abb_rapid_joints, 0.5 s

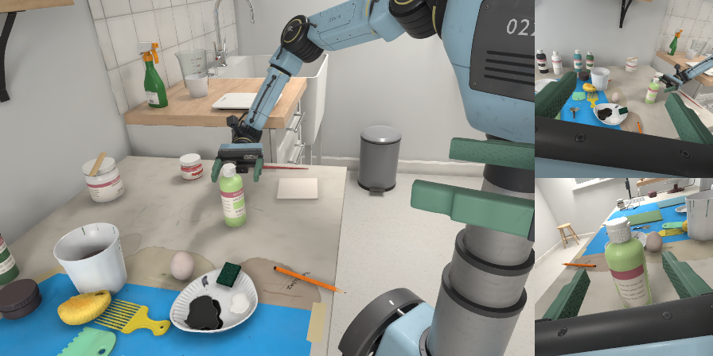R joints 37 77 -92 75 28 67 -148, 378 -423 104, 60 80 -9, 80 -60 0, 90. L joints 16 36 -8 127 -86 52 -38, 411 113 355, 37 -93 -7, -93 -36 -9, 110. Torso joints 287. Camera 675 268 506, -43 -77 -48, -85 52 -7
T_ROB_R: MoveAbsJ [37.2,77.0,-91.5,74.5,28.2,67.1,-147.6], vmax, fine, tool0;
T_ROB_R: g_MoveTo 90.0;
T_ROB_L: MoveAbsJ [15.7,36.3,-7.9,127.1,-85.9,52.5,-38.1], vmax, fine, tool0;
T_ROB_L: g_MoveTo 110.0;
Set_torso [286.5];

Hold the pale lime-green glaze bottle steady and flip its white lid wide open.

T_ROB_R: MoveAbsJ [38.2,72.1,-89.8,75.3,28.0,60.7,-148.1], vmax, fine, tool0;
